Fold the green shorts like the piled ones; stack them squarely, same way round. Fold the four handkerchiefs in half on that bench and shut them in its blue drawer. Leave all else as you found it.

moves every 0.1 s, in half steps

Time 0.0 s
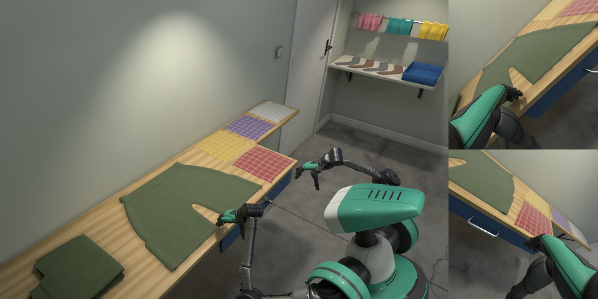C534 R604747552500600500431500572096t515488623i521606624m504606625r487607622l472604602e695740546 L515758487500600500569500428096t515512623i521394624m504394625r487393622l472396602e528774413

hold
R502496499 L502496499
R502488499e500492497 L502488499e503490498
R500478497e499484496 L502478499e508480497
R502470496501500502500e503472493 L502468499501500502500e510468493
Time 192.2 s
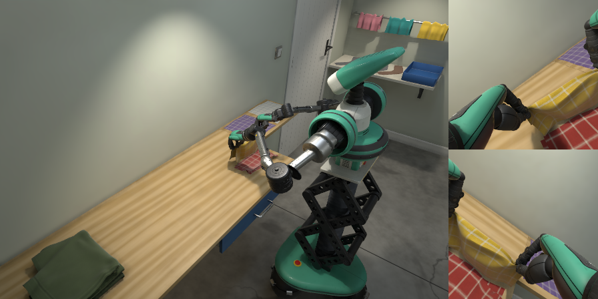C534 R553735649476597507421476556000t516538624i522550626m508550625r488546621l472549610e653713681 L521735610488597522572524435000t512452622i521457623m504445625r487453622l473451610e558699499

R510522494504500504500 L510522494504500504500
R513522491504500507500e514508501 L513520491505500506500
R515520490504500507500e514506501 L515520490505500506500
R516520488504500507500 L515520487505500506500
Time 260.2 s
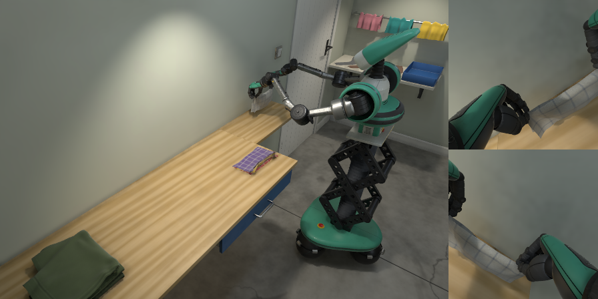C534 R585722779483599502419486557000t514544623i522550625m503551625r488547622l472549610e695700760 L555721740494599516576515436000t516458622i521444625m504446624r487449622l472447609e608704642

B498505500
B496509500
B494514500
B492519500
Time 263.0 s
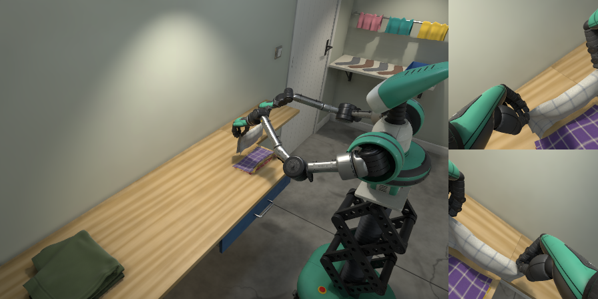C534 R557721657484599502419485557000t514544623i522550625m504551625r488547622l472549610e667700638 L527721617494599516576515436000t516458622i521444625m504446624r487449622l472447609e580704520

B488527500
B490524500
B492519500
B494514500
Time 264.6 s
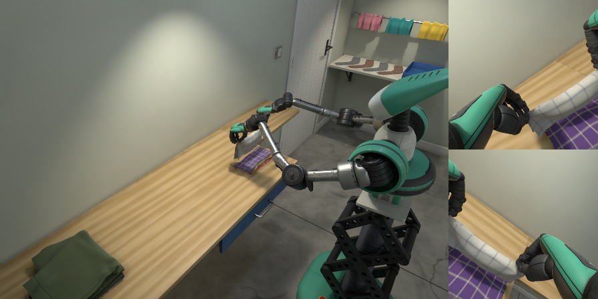C534 R554722644483599502419486557000t514544623i522550625m504551625r488547622l472549610e664700625 L524721605494599516576515436000t516458622i521444625m504446624r487449622l472447609e577704507

hold
hold
hold
hold
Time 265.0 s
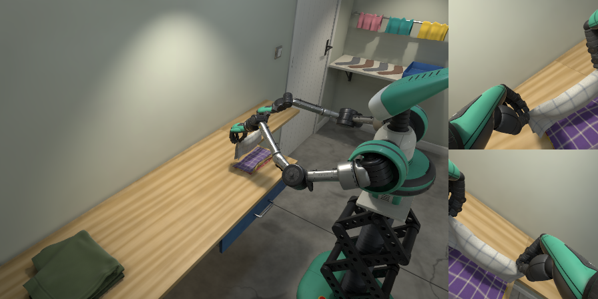C534 R554722644483599502419486557000t514544623i522550625m504551625r488547622l472549610e664700625 L524721605494599516576515436000t516458622i521444625m504446624r487449622l472447609e577704507

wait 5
R501500504 L498500504
R500502510501500502500 L498502510501502502500
R501504514503500503500 L497506515503504503500
R501508517504500505500 L497508518504504505500
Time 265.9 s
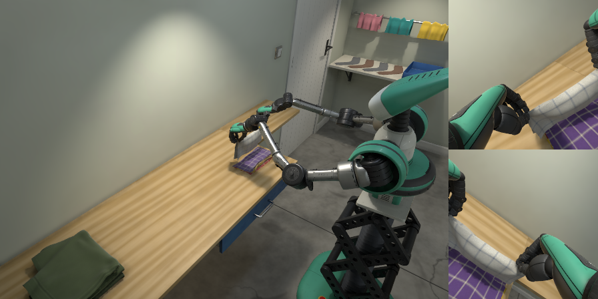C534 R554722646483598502419484557000t514544623i522550625m504551625r488547622l472549610e665700625 L523722607493598516575516435000t516458622i521444625m504446624r487449622l472447609e577704508

R501512517504500507500 L497512518505504506500
R500516516504500507500 L496516517505504506500
R499518511505500506500 L496520511505504506500
R498522507505500506500 L497522505505502506500
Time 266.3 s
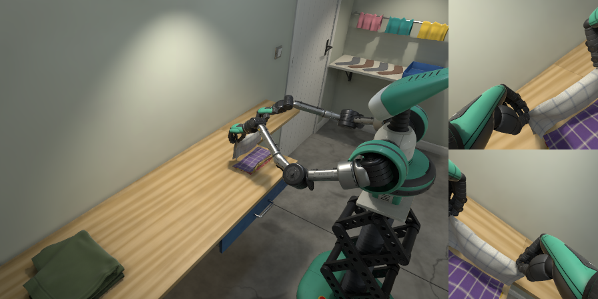C534 R554725649478597505420479556000t514544623i522550625m504551625r488547622l472549610e667702626 L522725610490598520572521434000t516458622i521444625m504446624r487449622l472447609e578705509

R498524501 L498524501505502503500
R500526500504500505500 L500528500505500503500
R503526497504500505500 L503526497504500505500
R505524496502500506500 L506524495504500505500
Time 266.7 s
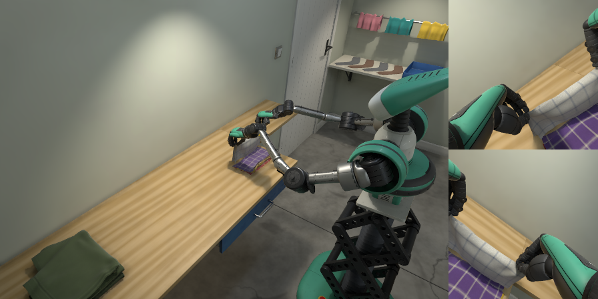C534 R553730649475596508421475555000t514544623i522550625m504551625r488547622l472549610e669706625 L522730610487596523571525434000t516458622i521444625m504446624r487449622l472447609e580709507

R509522492502500506500 L509520492504500505500
R514520491504502505500 L515520490504500505500
R518520488504502505500 L518520488504500505500
R519518485504500505500 L519520485505498503500
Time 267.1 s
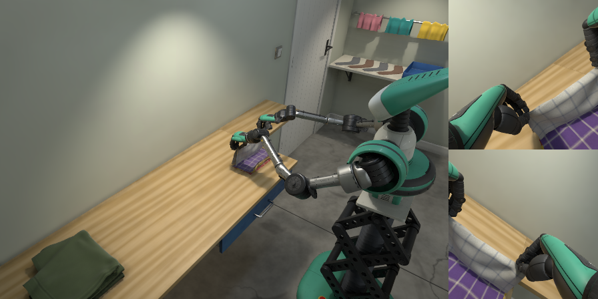C534 R555734648472595510422471556000t514544623i522550625m504551625r488547622l472549610e673710625 L524734609484595525570529435000t516458622i521444625m504446624r487449622l472447609e581714503

R520520486504500505500 L519520485
R520520486501500504500 L517518486503500503500
R517520486501500504500 L518518488503500503500
R517518489503500503500 L518520488503500503500
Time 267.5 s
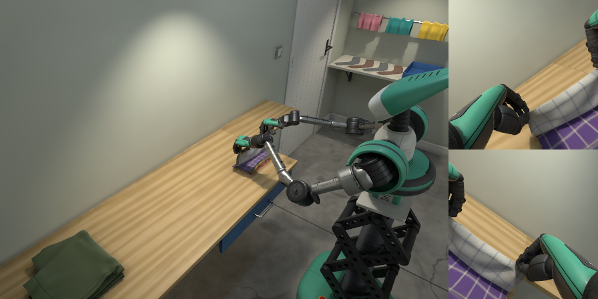C534 R559739645468594512423467555000t514544623i522550625m504551625r488547622l472549610e678714625 L528739606482594528570533436000t516458622i521444625m504446624r487449622l472447609e582718498

R515520487 L515520487503500503500
R515518487501500502500 L517518489
R515520487503500503500 L517518489503500503500
R518518488 L517518489
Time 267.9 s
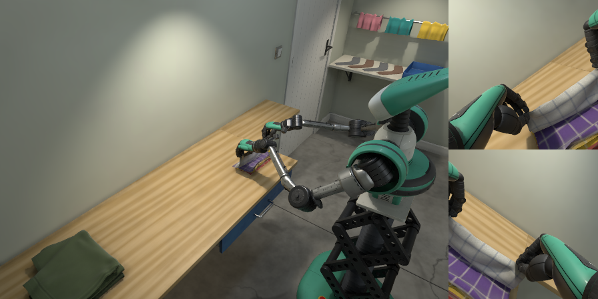C534 R562742643467593513424465554000t514544623i522550625m504551625r488547622l472549610e683717625 L531742604480593529569535437000t516458622i521444625m504446624r487449622l472447609e584722494

R518518488501500504500e521508501 L515520487503500503500
R515518487e521508501 L517520486
R515518487503500503500e520510499 L518518488503500503500
R517520486 L518518488
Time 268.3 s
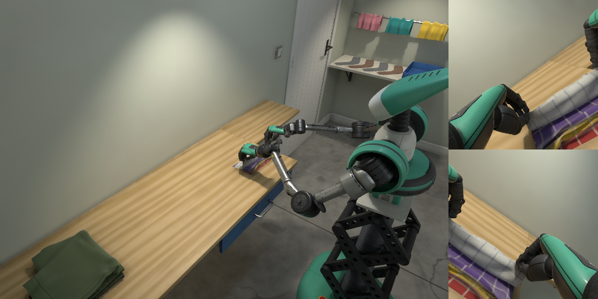C534 R566747640464592514425462554000t514544623i522550625m504551625r488547622l472549610e687719625 L535747601478592531569538438000t516458622i521444625m504446624r487449622l472447609e587726489

R518518488503502503500 L515518487504500502500
R517518489503502503500 L515518487
R515518487503500503500 L518518488503500503500e509510480
R517518486 L518516488e508508481
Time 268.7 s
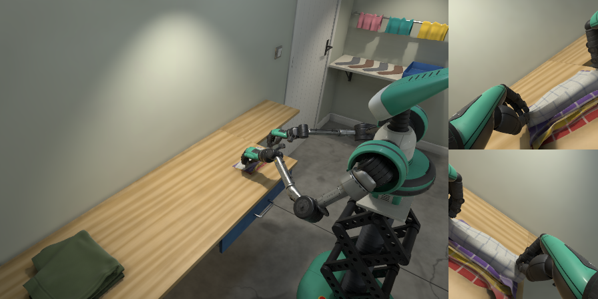C534 R569751638463591516426460554000t514544623i522550625m504551625r488547622l472549610e691721624 L538750598476591533568540439000t516458622i521444625m504446624r487449622l472447609e589728485

R518518488501500504500 L518518488503500503500e510510481
R518518488 L515518487
R517516489503500503500 L515516487501500502500
R512512490 L512514490501500502500
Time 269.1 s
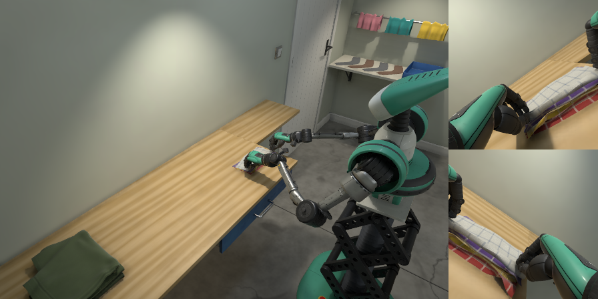C534 R573754635460590517427458553000t514544623i522550625m504551625r488547622l472549610e695724623 L541754596475590534568542439000t516458622i521444625m504446624r487449622l472447609e591730482

R509510492501500502500 L511510494
R506506495 L506506495501500502500
L505504496
R502502499
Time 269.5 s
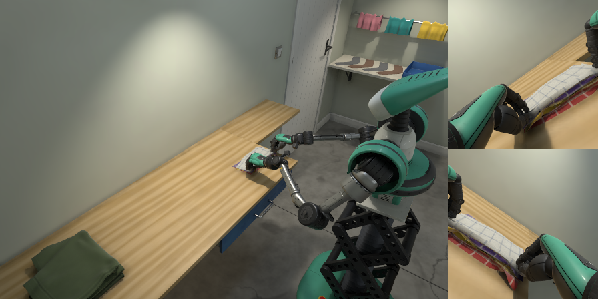C534 R574756634460590518427457553000t514544623i522550625m504551625r488547622l472549610e697725622 L543756595474590535567543440000t516458622i521444625m504446624r487449622l472447609e593732480

hold
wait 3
R502498499 L500498500
Rt502504498i499501500m501503500r499506501l499506501 L502496499t500499499i500502499m500497500r500495500l499495500
R503496497t501489500i500512501m500513500r500513501l498514501 L503496497499500498500t499512501i500491500m500488501r500485501l498487501
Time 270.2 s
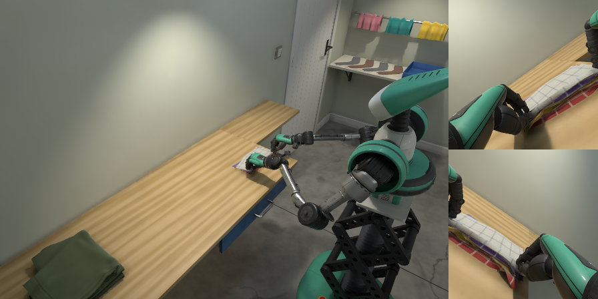C534 R575756634460590518427457553000t514544623i522550626m504551625r487549622l472550610e697725622 L543755595474590535567543440000t516458622i521444625m504445624r487448622l472446609e593732480

R503496497499500498500t501478501i500521500m500521501r499523500l499520500 L503496497t499520502i500485500m500483501r500482500l500483500
R503496497i501519499m500517500r500517500l501519499 L503496497t499520502i500485501m500486501r500488499l501487500
R503496497500500497500t500486501i500513499m500510500r501509499 L503496497t500512501m500492500r500491499l501492499
R503498497t500495500r501505499l501506499 L503498497499500498500l501494499
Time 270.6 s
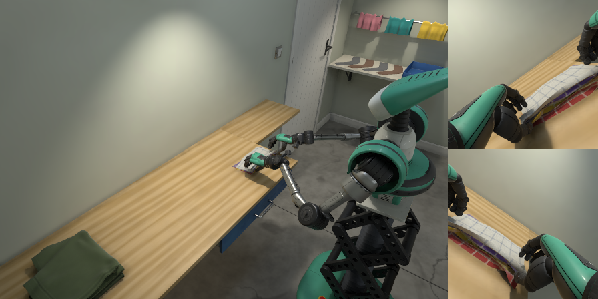C534 R575755633461590517427458553033t515523624i522571625m504571625r487569622l472573610e697724622 L544755594474590535567542439034t515478624i521429626m504428625r487430621l472429610e592731479

R503498497i499502500 L503498497t500501500
R503498497499500498500r500503500 L503496497499500498500
R503496497
hold
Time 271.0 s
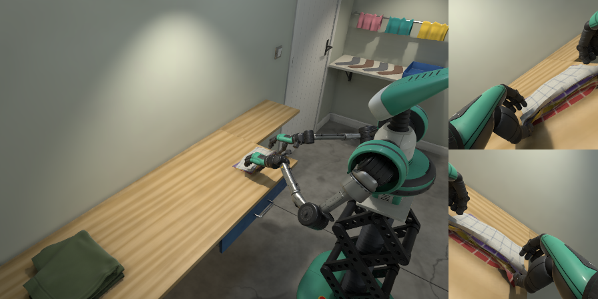C534 R576755633462591517426459553036t515521624i521572625m504573625r488573621l472575609e697724622 L544754594475591534568541439036t515479624i521428626m504427625r487427621l473425609e592731479

hold
hold
R509500492497500497500 L508498494497500497500t500505500i500494500m500495500r500495500l500494500
R519498485496500495500 L517496486496500495500t500508500i500492500m500492500r500492500
R523496484496500493500 L526494478l500494500
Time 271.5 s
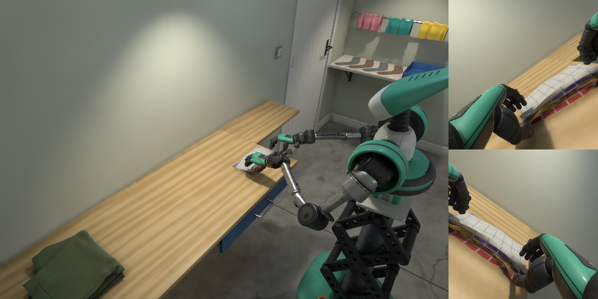C534 R578755631463592516426461554036t515521624i521572625m504573625r488573621l472575609e699724623 L546754592477592533569539439045t515483624i521423626m504423625r487423621l472421609e592731478

R520494486495500491500 L533492470496498498500l500497500
R512486490492500491500 L535480461495496504500l500498500
R506478495492498491500 L533468452496494508500
R503472497493498488500 L528464446498494510500
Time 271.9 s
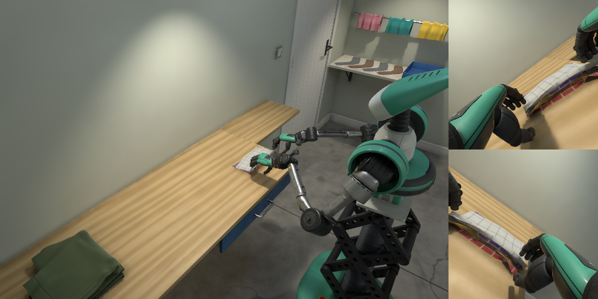C534 R581753629469594512423468555036t515521624i521572625m504573625r488573621l472575609e699722624 L552750585474592530569540440052t515487624i521420626m504419625r487419621l472417609e594732471

R502470499493498488500 L525466443499494511500e504492448
R500472500494500489500 L526478440502494512500
R498474501495500491500e485482513 L527492439503496510500
R495478504495498491500 L527504436506496511500
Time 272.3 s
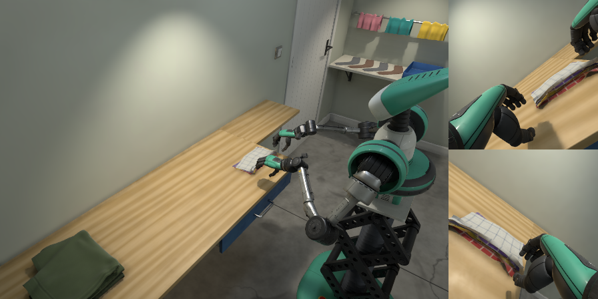C534 R581748629476597508421476556036t515521624i521572625m504573625r488573621l472575609e696719627 L557745574466589530568545443052t515487624i521420626m504419625r487419621l472417609e597731459

R492478506494498492500 L531508433507496512500
R489478506494500492500 L531514431507496512500
R488478507494500492500 L531516431509496511500
R486480509496500493500 L528520433509496511500
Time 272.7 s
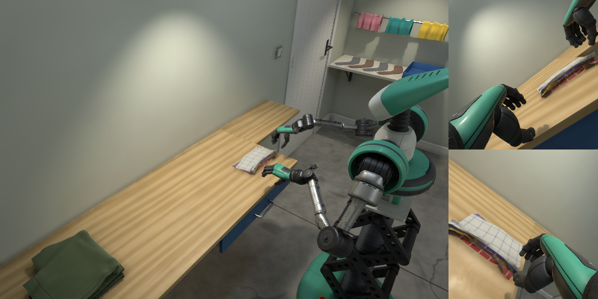C534 R580743630481598503419483556036t515521624i521572625m504573625r488573621l472575609e691716628 L563747560458585533566553447052t515487624i521420626m504419625r487419621l472417609e604727443

R486480511496498493500 L529522437509496511500e535470435
R485484513495498494500 L527524444509496514500e532472445
R485486513494500492500 L522528451507496512500
R485486513496500493500 L520534458508498509500
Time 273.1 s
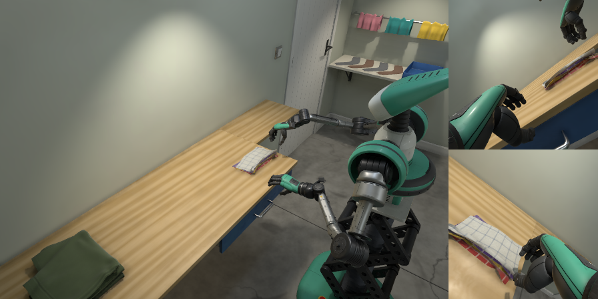C534 R576740632487599499418490556036t515521624i521572625m504573625r488573621l472575609e686714628 L568752546449577538562563454052t515487624i521420626m504419625r487419621l472417609e611722431

R486488514496498493500 L518542462506498508500
R487490516495498494500 L516552466505500506500
R487490519495500494500 L513560469505500506500
R487492519495500494500 L510562474504500507500
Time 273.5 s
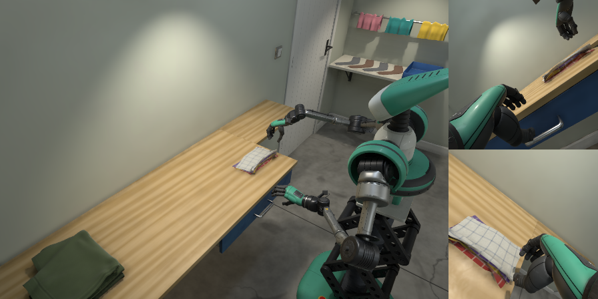C534 R574737635492600496417496556036t515521624i521572625m504573625r488573621l472575609e681711628 L571762539445573541559568457052t515487624i521420626m504419625r487419621l472417609e618720426

R488494517498500494500 L509558480502500506500
R492496512497500497500 L507546486503500503500
R495496509497498497500 L504532492503500503500
L502516496
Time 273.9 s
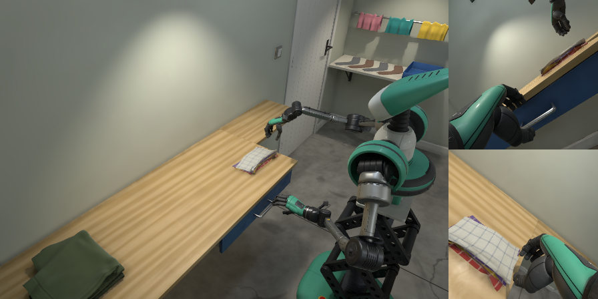C534 R572737638496600493417500555036t515521624i521572625m504573625r488573621l472575609e677709628 L573772536443570543556571458052t515487624i521420626m504419625r487419621l472417609e621722427

L502506499
hold
hold
L496502501501502502500t500497500i500503500m500503500r500503500l500504500
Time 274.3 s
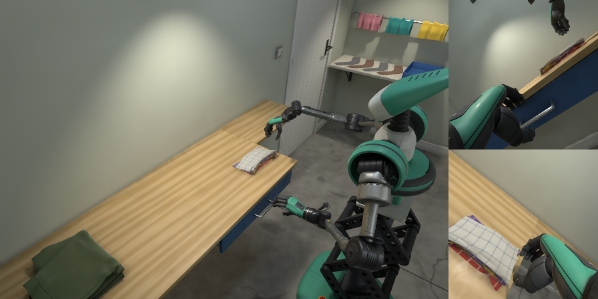C534 R572736638496600493417500555036t515521624i521572625m504573625r488573621l472575609e677709628 L573773536443570543556572458052t515487624i521420626m504419625r487419621l472417609e621722427

R500500500 L494504502503504503500t500491500i500505500m500508500r500508500l500506500
L488508502505508503500t500495500i500505500m500510500r500507500l500506500
L484512503507512505500t500496500i500506500m500505500r500505500l500506500
L481516502506514508500t500497500i500506500m500504500r500504500l500505500
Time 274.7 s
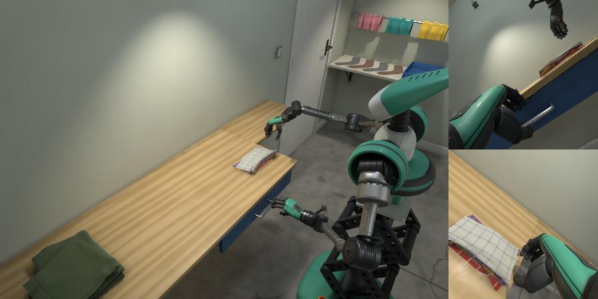C534 R572737638496600493417500555036t515521624i521572625m504573625r488573621l472575609e677709628 L570775537443566549551575458038t515480624i521427626m504428625r487427621l472426609e619722428

L480518504506516508500
L477518503508516506500t500496500
L477518503509516508500t500494499i500504499m500502500
L480516504508514509500t500499500i500500499m500499500
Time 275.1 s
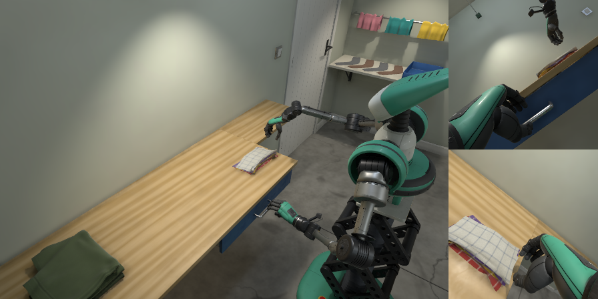C534 R572737638496600493417500555036t515521624i521572625m504573625r488573621l472575609e677709628 L566778538445560558542580457030t515476624i521431625m504431625r487429621l472428609e614722430

L484514503505512506500i500499500m500499500
L487510503505510503500t500501501m500499500
L490506500504506502500
L496504501501504502500
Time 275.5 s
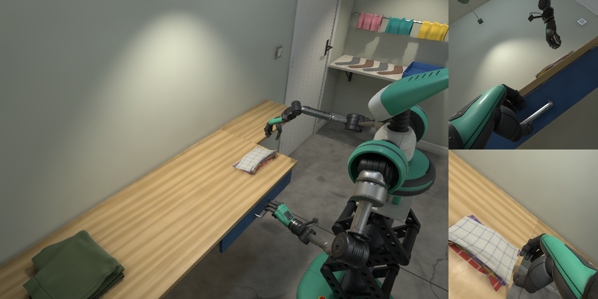C534 R572737638496600493417500555036t515521624i521572625m504573625r488573621l472575609e677709628 L563780539448556564536583457031t515476625i521430625m504430625r487429621l472428609e611722432

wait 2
R500500500
hold
L498500501
L497502503
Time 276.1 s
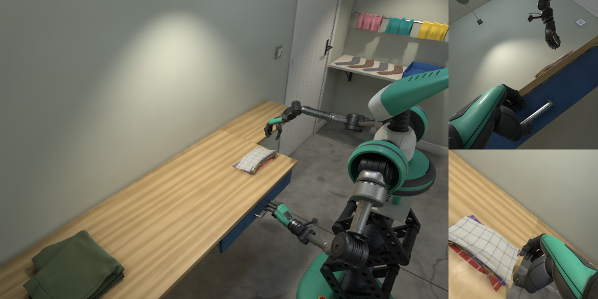C534 R572737638496600493417500555036t515521624i521572625m504573625r488573621l472575609e677709628 L563781539448556564536583457031t515476625i521430625m504430625r487429621l472428609e611722432

L495504504
L495506507
L494506508
L494506508
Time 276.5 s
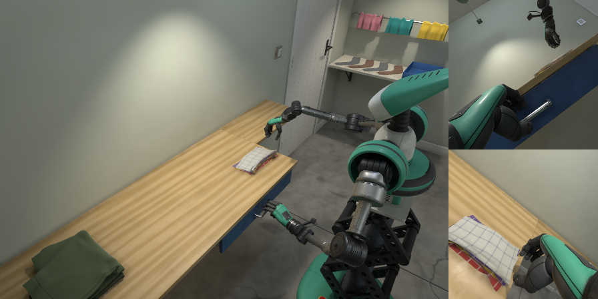C534 R572737638496600493417500555036t515521624i521572625m504573625r488573621l472575609e677709628 L562782540448556564536583457031t515476625i521430625m504430625r487429621l472428609e611724433

L495506507
L495506507
L494506508501498502500
L494506508
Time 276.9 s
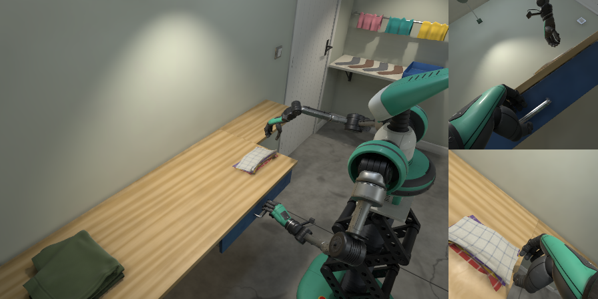C534 R572737638496600493417500555036t515521624i521572625m504573625r488573621l472575609e677709628 L561783542447556564536583457031t515476625i521430625m504430625r487429621l472428609e611725435

L494506508500500500500
L492506506
L494506508
L495506507
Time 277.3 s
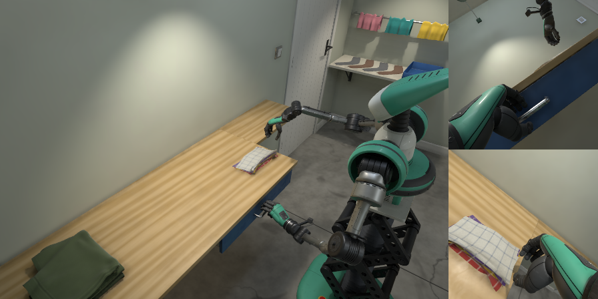C534 R572737638496600493417500555036t515521624i521572625m504573625r488573621l472575609e677709628 L559785544447556564536583457031t515476625i521430625m504430625r487429621l472428609e610727437

L497504505
L497502503
hold
hold
L500502500t500498500i500501500m500501500r500501500l500501500
